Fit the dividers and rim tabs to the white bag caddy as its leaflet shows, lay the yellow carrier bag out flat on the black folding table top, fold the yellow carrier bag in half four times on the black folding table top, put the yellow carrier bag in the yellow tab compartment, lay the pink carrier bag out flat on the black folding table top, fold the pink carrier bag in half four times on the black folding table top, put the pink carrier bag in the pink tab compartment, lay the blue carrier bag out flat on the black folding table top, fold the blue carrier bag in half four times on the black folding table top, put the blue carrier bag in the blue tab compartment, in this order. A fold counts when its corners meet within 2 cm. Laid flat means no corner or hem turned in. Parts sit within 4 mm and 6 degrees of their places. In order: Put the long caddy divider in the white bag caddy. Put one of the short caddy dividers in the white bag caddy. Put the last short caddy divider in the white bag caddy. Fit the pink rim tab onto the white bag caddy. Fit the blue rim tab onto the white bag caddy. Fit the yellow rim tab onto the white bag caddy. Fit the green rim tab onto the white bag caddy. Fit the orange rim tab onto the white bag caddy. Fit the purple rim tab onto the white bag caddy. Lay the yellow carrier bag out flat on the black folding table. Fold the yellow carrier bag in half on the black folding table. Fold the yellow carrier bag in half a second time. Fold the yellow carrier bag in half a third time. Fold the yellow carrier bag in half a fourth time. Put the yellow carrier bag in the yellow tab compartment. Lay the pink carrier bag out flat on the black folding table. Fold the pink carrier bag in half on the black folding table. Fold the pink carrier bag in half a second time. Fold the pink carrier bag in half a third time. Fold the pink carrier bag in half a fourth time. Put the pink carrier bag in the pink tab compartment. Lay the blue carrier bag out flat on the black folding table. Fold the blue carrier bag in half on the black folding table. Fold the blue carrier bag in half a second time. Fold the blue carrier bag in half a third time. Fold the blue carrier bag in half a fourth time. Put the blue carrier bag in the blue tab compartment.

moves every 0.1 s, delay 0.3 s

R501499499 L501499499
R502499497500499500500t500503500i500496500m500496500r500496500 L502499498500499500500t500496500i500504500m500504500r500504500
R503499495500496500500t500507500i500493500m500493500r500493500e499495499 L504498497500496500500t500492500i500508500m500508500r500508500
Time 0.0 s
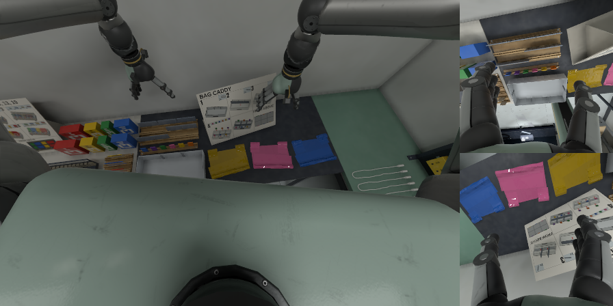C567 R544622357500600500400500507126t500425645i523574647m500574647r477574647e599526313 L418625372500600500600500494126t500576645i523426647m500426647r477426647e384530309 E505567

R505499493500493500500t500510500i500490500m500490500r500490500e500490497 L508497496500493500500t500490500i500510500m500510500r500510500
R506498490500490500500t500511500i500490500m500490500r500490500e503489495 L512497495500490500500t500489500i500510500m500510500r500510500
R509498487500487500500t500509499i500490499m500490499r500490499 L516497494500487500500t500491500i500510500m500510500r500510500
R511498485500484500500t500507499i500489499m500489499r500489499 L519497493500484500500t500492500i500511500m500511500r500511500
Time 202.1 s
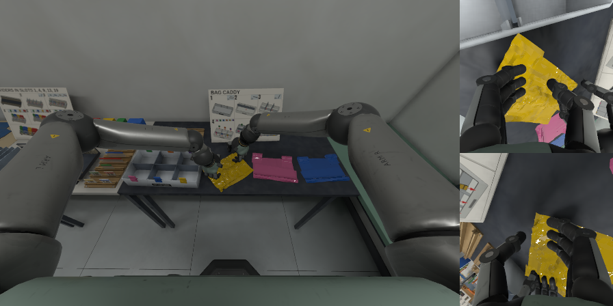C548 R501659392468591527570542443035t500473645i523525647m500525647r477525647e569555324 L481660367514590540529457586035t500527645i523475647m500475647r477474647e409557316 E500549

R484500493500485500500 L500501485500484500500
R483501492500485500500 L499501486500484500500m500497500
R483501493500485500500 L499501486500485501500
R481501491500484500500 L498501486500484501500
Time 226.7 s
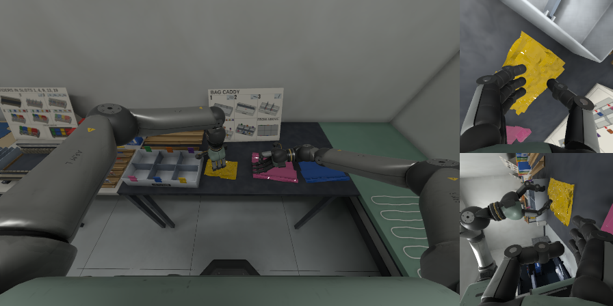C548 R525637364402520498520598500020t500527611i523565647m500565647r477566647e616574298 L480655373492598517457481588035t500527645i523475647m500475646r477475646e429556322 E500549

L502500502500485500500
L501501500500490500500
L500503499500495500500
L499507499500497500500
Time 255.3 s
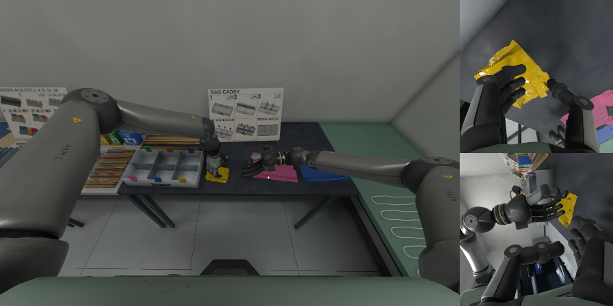C548 R513636358402520498520598500020t500527611i523565647m500565647r477565647e615574300 L486660366513598514568481571035t500527645i523474647m500474646r477474647e424547321 E500549

L496501495500483500500r500499500
L496501495500482500500i500501500
L496500495500481500500m500501500
L496500495500482500500
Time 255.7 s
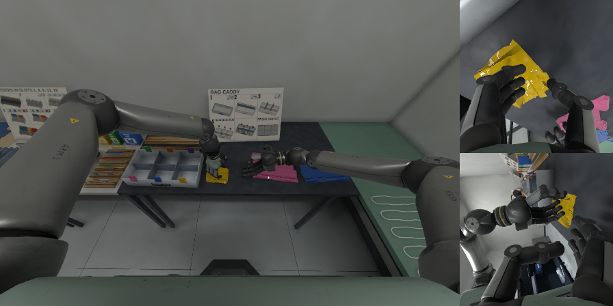C548 R513636358402520498520598500020t500527611i523565647m500565647r477565647e615574300 L485660365512598516557480580036t500527645i523474647m500473647r477474647e423548321 E500549

L496501495500482500500
L496501494500482500500i500499500r500499500
L496501494500482500500
L496501494500481501500
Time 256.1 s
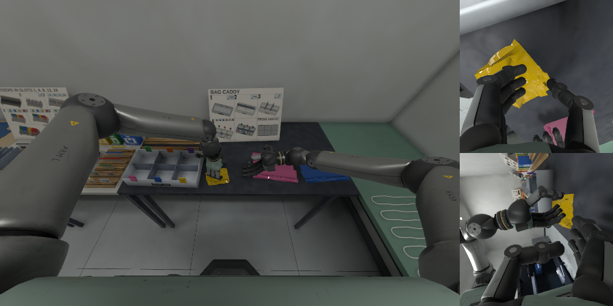C548 R513636358402520498520598500020t500527611i523565647m500565647r477565647e615574300 L484660363507598518533481592035t500527645i523475647m500475647r477474647e422550321 E500549

L496500494500482501500i500498500
L496501494501482500500m500499500
L496501493500482500500i500498500
L496500493500481500500
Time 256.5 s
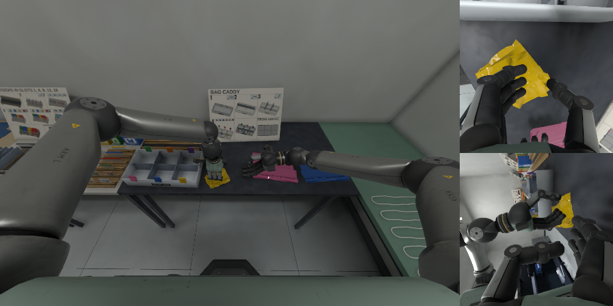C548 R513636358402520498520598500020t500527611i523565647m500565647r477565647e615574300 L482660361502598519507481598034t500527645i523476646m500475646r477475646e422552321 E500549

L496501493500481500500m500498501
L496501493500482500500i500498501r500497501
L496501493500482500500m500498501
L497501492500482501500
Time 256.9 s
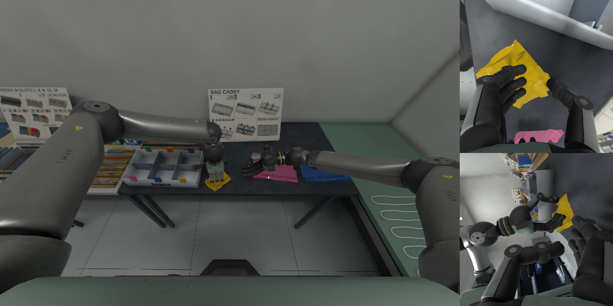C548 R513636358402520498520598500020t500527611i523565647m500565647r477565647e615574300 L481660359497598519479481596034t500527645i523475646m500475646r477475646e423554321 E500549

L498501492500482501500m500498501
L498501492500482500500
L498501492500482500500m500497501
L499501492500482500500i500498500
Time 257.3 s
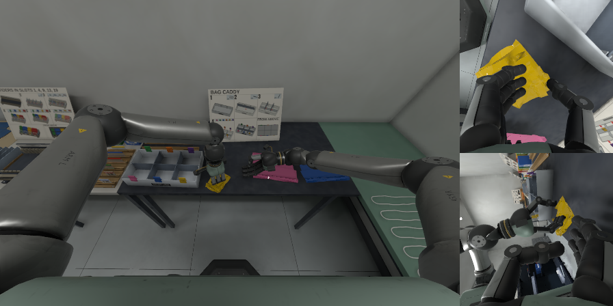C548 R513636359402520498520598500020t500527611i523565647m500565647r477565647e615574300 L480660356492598517454481587034t500527645i523475647m500475647r477475646e424556321 E500549

L499501492500483500500
L499501493500487501500
L499501495500492501500
Lm500497500
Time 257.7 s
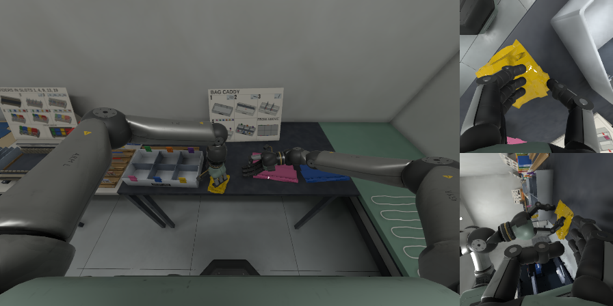C548 R513636359402520498520598500020t500527611i523565647m500565647r477565647e615574300 L479660353488598514432481571034t500527645i523475647m500475647r477474647e426558321 E500549

L499501498500499500500
hold
hold
R497500498 L499490499t500501501i500498501m500497501r500497501e501488501
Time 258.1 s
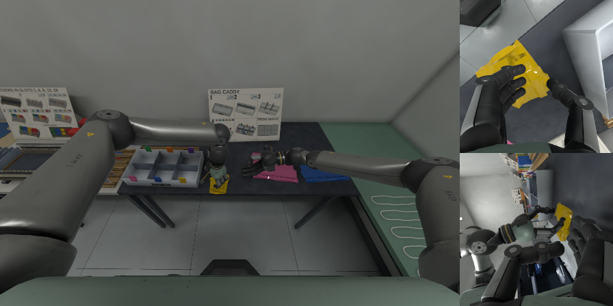C548 R512636359402520498520598500020t500527611i523565647m500565647r477565647e615574300 L479660351485598512423481561035t500527645i523474646m500475647r477474647e427559321 E500549

R495500496 L499481499500502500500t500505500i500494500m500493500r500493500
R493500495 L500481498502508500500t500508500i500493500m500492500r500492500
R493500495 L500488495504514499500t500511500i500491500m500491500r500491500
R493500495 L500491493506517498500t500512500i500490500m500491500r500490500
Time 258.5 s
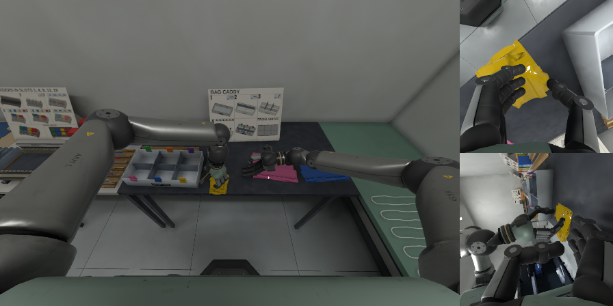C548 R512636358402520498520598500020t500527611i523565647m500565647r477565647e615574300 L479659351486598512423481561037t500527645i523473647m500473647r477473647e427557321 E500549

R493500496 L500493491506518499500t500513500i500489500m500490500r500490500
R494501496 L501494489505518499500t500511500i500490500m500491500r500491500
R494501496 L502494487505518499500
R494500496 L502495486506517498500
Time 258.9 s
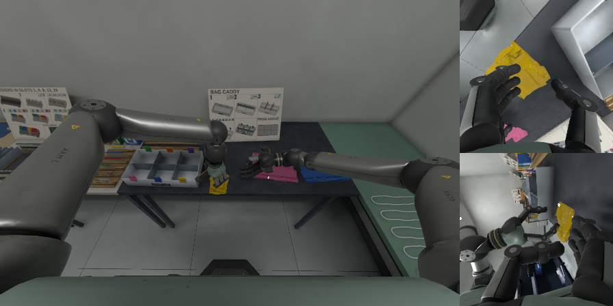C548 R510637357402520498520598500020t500527611i523565647m500565647r477565647e615574300 L479653350490597520435478572055t500536645i523464647m500464647r477464647e422553321 E500549

R494500496 L502495485506517498500
R494500496 L501496485505517499500e487496497
R493500495 L501497485505517499500e486497495
R493500495 L501498484505518498500e481500494
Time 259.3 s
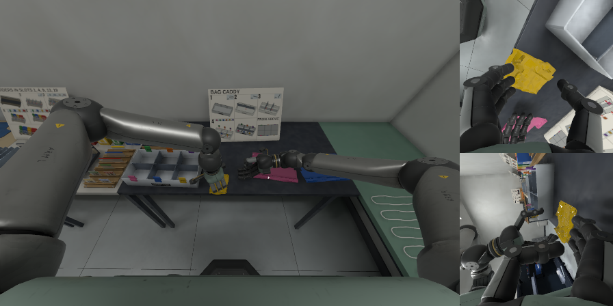C548 R507637355402520498520598500020t500527611i523565647m500565647r477565647e614575300 L481651346497596529454473584073t500546645i523455647m500455647r477456647e416551319 E500549

R494501496 L501498484505518498500
R494501496 L500498485506517499500
R494499497 L500498487507515499500
R496500497 L500505487510509500500
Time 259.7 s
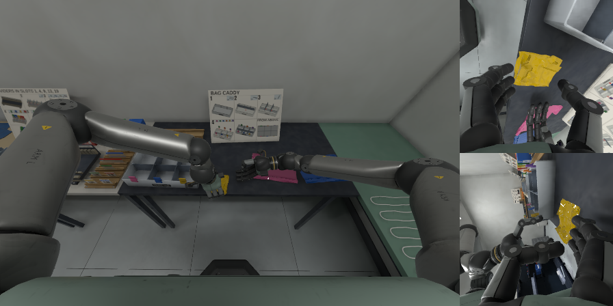C548 R505639354402520498520598501020t500527611i523565647m500565647r477565647e613576301 L482650339509593537479466592074t500547645i523455647m500455647r477455647e409550317 E500549

L499511487514503501500
L501517487515500501500
L501523487516499501500
L500527486516499501500e524533503
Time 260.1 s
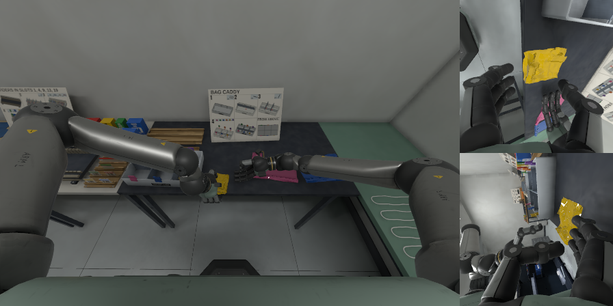C548 R503638353402520498520598500020t500527611i523565647m500565647r477565647e613576301 L482649334517589543498457590075t500547645i523455647m500455647r477455647e404552315 E500549

L500526487515499501500e527528503
L500515492510499501500e519518503
L500504497e508505502
Le503497502
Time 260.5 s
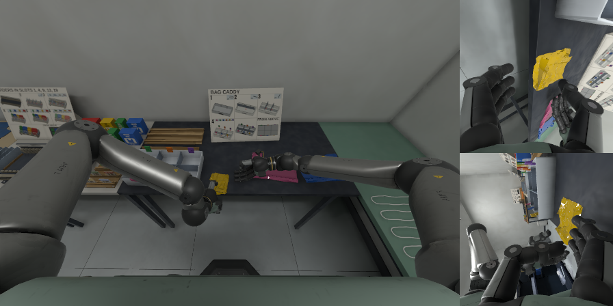C548 R503638353402520498520598500020t500527611i523565647m500565647r477565647e613576301 L482659328515576564499436577075t500547645i523454647m500455647r477455647e412565317 E500549

hold
hold
L504501504
L508504509500499500500
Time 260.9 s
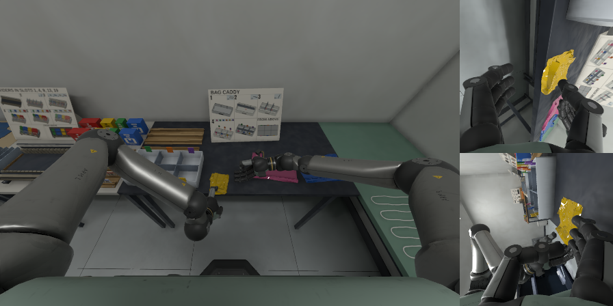C548 R503639353402520498520598500020t500527611i523565647m500565647r477565647e613576301 L482664327514570570499429571075t500547645i523454647m500455647r477455647e416570317 E500549

R500499499 L507507510
L504510508
L502511505
L500511501
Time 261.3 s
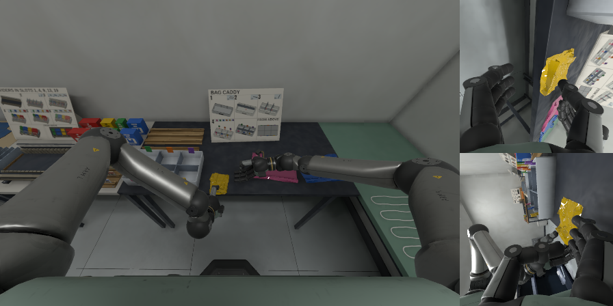C548 R503639353402520498520598500020t500527611i523565647m500565647r477565647e613576301 L484665329513570570499429571075t500547645i523454647m500455647r477455647e418570318 E500549

L499509500
L499507499
L499504499
hold
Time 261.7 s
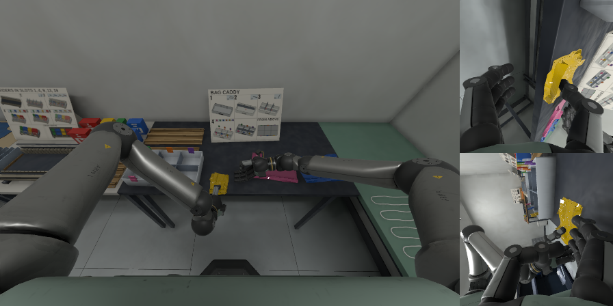C548 R503639353402520498520598500020t500527611i523565647m500565647r477565647e613576301 L485669332513570570499429571075t500547645i523454647m500455647r477455647e425567320 E500549

Lt500497500
hold
Lt500496500
L499501498t500495500r500500499
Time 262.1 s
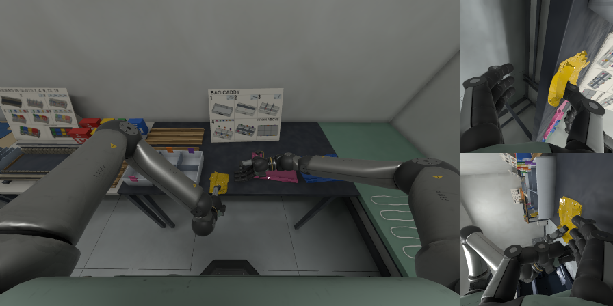C548 R503639353402520498520598500020t500527611i523565647m500565647r477565647e613576301 L485672332513569571499429570077t500550645i523454647m500455647r477455647e428566321 E500549

L497501498
L495502496t500494501
L495501493t500494500
L496501490t500493500
L497501489t500492500
L499501490t500492500
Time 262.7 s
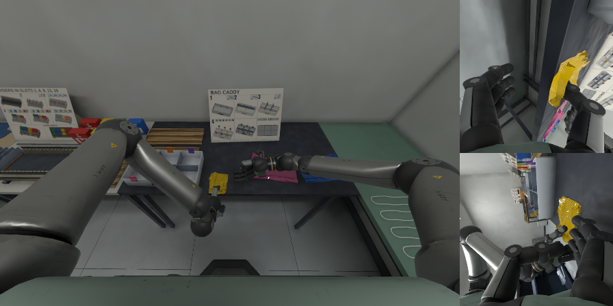C548 R503639353402520498520598500020t500527611i523565647m500565647r477565647e613576301 L484672332513569571499429570078t500550645i523454647m500455647r477455646e428566321 E500549

Lt500491500
Lt500491500
Lt500490500
hold
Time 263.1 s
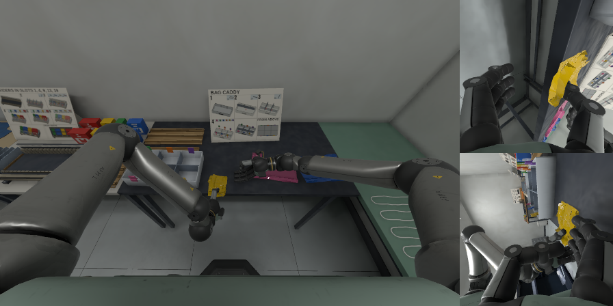C548 R503639353402520498520598500020t500527611i523565647m500565647r477565647e613576301 L484672329513569571499429570077t500550645i523454647m500455647r477455646e426568320 E500549

R498499499 Lt500493501m500501500r500502501
R489502499 L500494503t500497501i500504500m500504500r500505501
R477505499 L502485511t500498500i500507499m500508499r500508500
R472507499 L502484518i500511500m500510500r500511500
R476507500 L500491519t500501500i500512500m500511500r500512500
R484507499 L501494511t500501500i500512500m500512500r500512500
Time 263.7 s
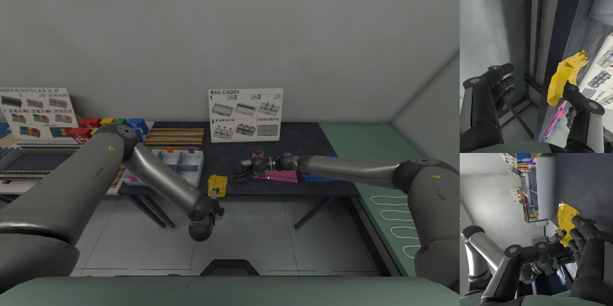C548 R501639353402520498520598500020t500527611i523565647m500565647r477565647e612577302 L483671329513570571499429570074t500547645i523455647m500456647r477456647e425568320 E500549

R492507499 L501495500i500512500m500512500r500512500
R496507498 L500495495i500512500m500512500r500512500
R497507498 L499495495i500512500m500512500r500512500
R498508499 L499495495i500512500m500511500r500506500
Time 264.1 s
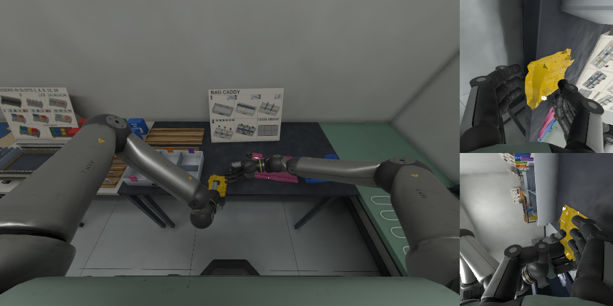C548 R491643352402520498520598500020t500527611i523565647m500565647r477565647e606581305 L484666336513570570499429571062t500547645i523467647m500467647r477469647e424562320 E500549

R499508499 L500495495i500500499m500505500r500506500
R499505499 L500497496t500499500i500501499m500500499r500501500
L500500497t500494500i500502499m500501499r500503499
L500500497t500491499i500505499m500502499r500504498
